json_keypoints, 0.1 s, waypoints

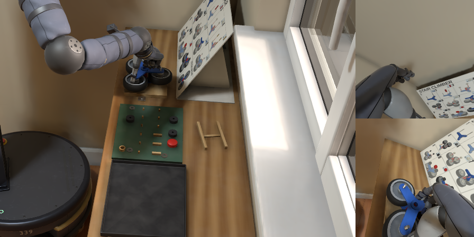R 425 -176 824, -12 11 -99, 67 75 0, 61, tips 15 -5 125, 15 98 126, 6 44 71, -10 41 63, -21 39 56. L 610 -23 1313, 0 0 -100, -100 0 0, 96, tips 15 12 123, 21 -106 124, 4 -106 125, -13 -107 122, -28 -104 102. Camera 111 -1605 1815, 24 74 -63, 97 -24 8
{"right": {"points": [438.3, -189.5, 942.5, 397.4, -206.7, 823.8, 451.6, -146.1, 824.2], "thumb": [14.8, -5.0, 124.5], "index": [15.0, 98.2, 125.6], "middle": [6.5, 44.3, 70.9], "ring": [-9.8, 40.6, 62.7], "little": [-21.2, 39.1, 56.1]}, "left": {"points": [610.4, -23.1, 1432.6, 552.3, -23.1, 1312.7, 668.3, -23.0, 1312.5], "thumb": [15.0, 12.0, 123.1], "index": [21.1, -105.7, 124.2], "middle": [4.0, -106.2, 125.3], "ring": [-12.5, -106.9, 121.5], "little": [-28.1, -104.4, 102.2]}}

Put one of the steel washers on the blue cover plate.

{"right": {"points": [438.7, -190.6, 966.9, 397.7, -206.7, 848.2, 452.3, -147.3, 848.7], "thumb": [14.9, -5.1, 124.6], "index": [15.0, 98.5, 125.6], "middle": [6.5, 44.0, 72.7], "ring": [-9.8, 40.5, 65.6], "little": [-21.2, 39.0, 57.8]}, "left": {"points": [609.9, -23.1, 1432.3, 551.8, -23.1, 1312.4, 667.8, -23.0, 1312.2]}}
